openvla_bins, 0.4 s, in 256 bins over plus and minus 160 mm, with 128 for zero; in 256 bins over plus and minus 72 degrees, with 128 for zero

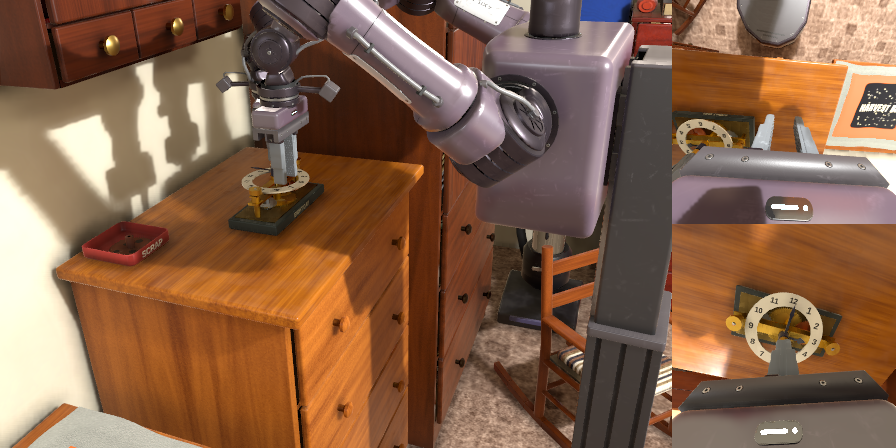R -127 -143 1339, 4 90 44, 4 -44 90, 0. L -85 -87 1113, 4 90 43, -39 41 -82, 28. Base. Camera 574, -4 -90 -43

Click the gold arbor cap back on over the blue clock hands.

129 136 132 128 128 128 0 128 128 128 128 128 128 65 128 128 128
